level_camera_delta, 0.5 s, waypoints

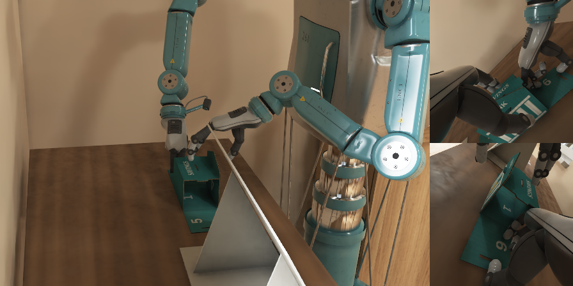R -52 630 1275, 6 100 1, 0 1 -100, 28, tips 17 19 107, 16 81 111, 6 44 75. L 34 541 1186, -21 98 -4, 96 21 18, 81, tips 40 -11 123, 22 -106 124, 4 -109 125. Base. Camera 633, 2 39 92, 100 -5 0

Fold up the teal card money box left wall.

R502424490495494507498t499499500i501494497m500500500 L497496391502497487501t500500501i500500500m500500500 B500500500
